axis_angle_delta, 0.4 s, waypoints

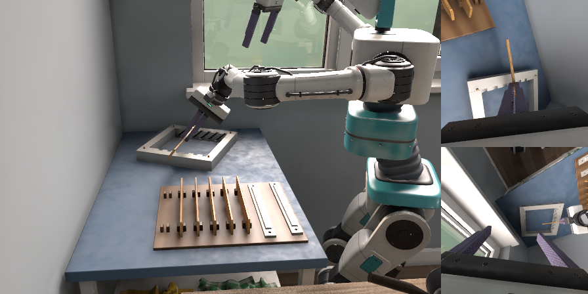R 481 -181 388, 33 -9 -94, 26 97 0, 128. L 644 104 104, 59 4 -81, 81 7 59, 5. Base. Camera 153 1257 572, 28 -88 -38, -95 -31 0

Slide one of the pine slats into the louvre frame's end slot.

right position: 0.0 0.0 0.0; rotation: 0.96 -0.08 0.26 0.1
left position: 4.2 -12.6 -1.3; rotation: -0.01 -0.90 -0.43 15.4; gripper: 0.0
base: 0.0 0.0 0.0
